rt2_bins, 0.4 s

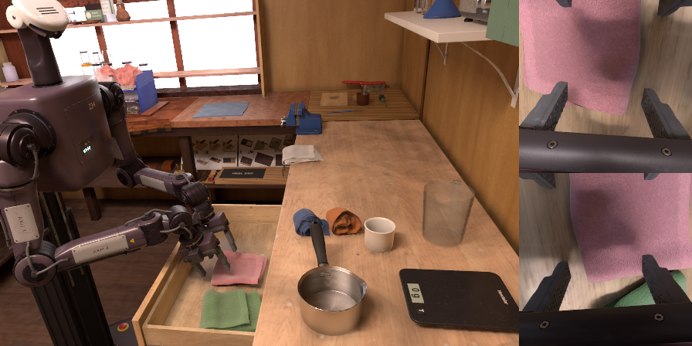R 447 -42 772, 35 13 -93, 94 -2 35, 75. L 450 49 772, 34 -14 -93, -94 2 -35, 77. Base. Camera 752 -954 1514, -14 90 -42, 99 12 -7

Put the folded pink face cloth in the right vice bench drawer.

0 132 128 138 128 130 128 144 140 135 138 132 131 131 146 128 128 128
